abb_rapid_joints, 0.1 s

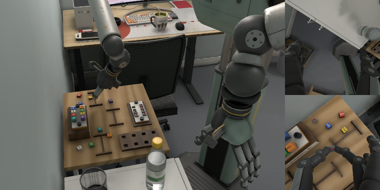R joints 77 42 -117 111 -83 -44 -40, 438 -339 893, 24 -43 -87, -88 -47 -1, 9, tips 0 -15 145, 23 83 143, 0 12 146, -23 83 143. L joints -51 133 38 114 -61 15 -120, 484 307 1095, 0 0 -100, 0 -100 0, 126, tips 0 76 145, 23 -74 147, 0 -74 147, -23 -74 147. Torso joints 871. Camera 935 525 1629, -53 -60 -60, -76 65 1
T_ROB_R: MoveAbsJ [76.7,42.3,-116.7,110.9,-82.5,-43.7,-40.0], vmax, fine, tool0;
T_ROB_R: g_MoveTo 9.1;
T_ROB_R: Set_thumb [0.0,-14.6,145.0];
T_ROB_R: Set_index [23.0,82.5,142.6];
T_ROB_R: Set_middle [0.0,12.2,146.4];
T_ROB_R: Set_ring [-23.0,82.6,142.7];
T_ROB_L: MoveAbsJ [-50.6,133.4,38.3,114.2,-60.8,15.4,-120.4], vmax, fine, tool0;
T_ROB_L: g_MoveTo 126.1;
T_ROB_L: Set_thumb [0.0,75.7,144.9];
T_ROB_L: Set_index [23.0,-74.1,146.5];
T_ROB_L: Set_middle [0.0,-74.1,146.5];
T_ROB_L: Set_ring [-23.0,-74.1,146.5];
Set_torso [871.4];

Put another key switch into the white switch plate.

T_ROB_R: MoveAbsJ [83.2,28.7,-126.3,108.5,-84.3,-27.7,-12.6], vmax, fine, tool0;
T_ROB_R: g_MoveTo 0.0;
T_ROB_R: Set_thumb [0.0,-9.3,143.2];
T_ROB_R: Set_index [23.0,83.2,142.5];
T_ROB_R: Set_middle [0.0,4.6,143.5];
T_ROB_R: Set_ring [-23.0,82.7,142.6];
T_ROB_L: MoveAbsJ [-50.4,133.3,38.3,114.3,-60.8,15.4,-120.4], vmax, fine, tool0;
